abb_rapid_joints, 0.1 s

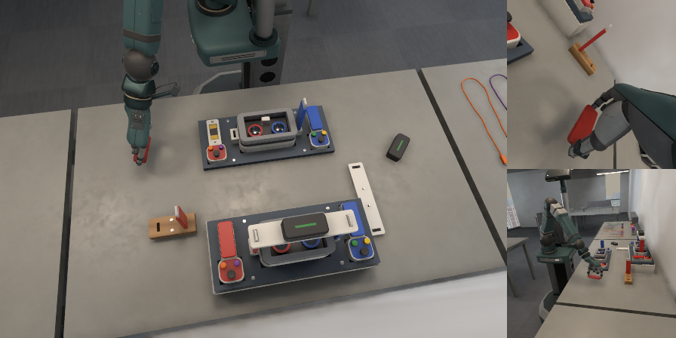R joints -58 23 119 -3 -24, 342 460 56, 26 -4 -97, 22 97 2, 54, tips 16 -2 125, 15 90 126, 6 44 66. Torso joints 487. Base. Camera 139 894 826, -10 -38 -92, -98 20 3
MoveAbsJ [-58.4,23.4,118.8,-2.6,-23.6], vmax, fine, tool0;
g_MoveTo 53.7;
Set_thumb [16.1,-1.7,124.8];
Set_index [14.6,90.3,125.5];
Set_middle [6.1,43.6,65.5];
Set_torso [486.6];
Set_base [0.0,0.0,0.0];

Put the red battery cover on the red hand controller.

MoveAbsJ [-64.4,17.3,125.8,-2.8,-19.7], vmax, fine, tool0;
g_MoveTo 39.1;
Set_thumb [16.2,9.0,125.8];
Set_index [15.2,79.1,126.1];
Set_middle [6.0,43.6,64.5];
